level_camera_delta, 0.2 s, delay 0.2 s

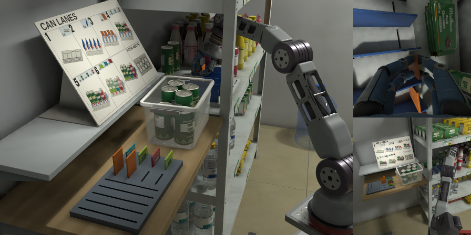R 89 538 1537, -45 88 -14, -84 -36 41, 0, tips 19 -2 143, 18 11 148, -18 12 148, -18 -2 143. Base. Camera 600, 0 44 90, 100 1 0

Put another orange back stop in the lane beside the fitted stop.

R498503501500500500500t500506497i500483493m500485494r500510495 B500500500
